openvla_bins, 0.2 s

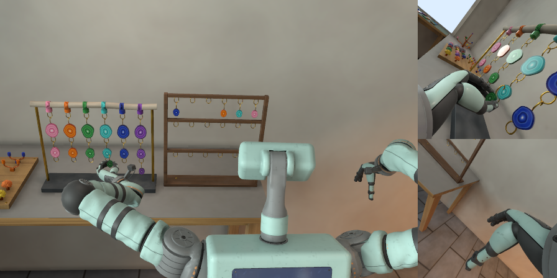R 491 154 1230, -6 88 46, -8 -47 88, 81, tips 13 -10 103, 18 89 104, 3 90 105. L -369 93 1450, -7 -47 88, 100 2 8, 16, tips 13 -25 104, 18 -53 105, 3 -54 105. Base. Camera 1707, 6 -88 -47

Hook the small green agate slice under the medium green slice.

128 128 128 128 128 128 255 128 128 128 128 128 128 128 128 128 98 141 134 128 128 128 5 128 128 128 128 128 128 128 128 128 128 128 128
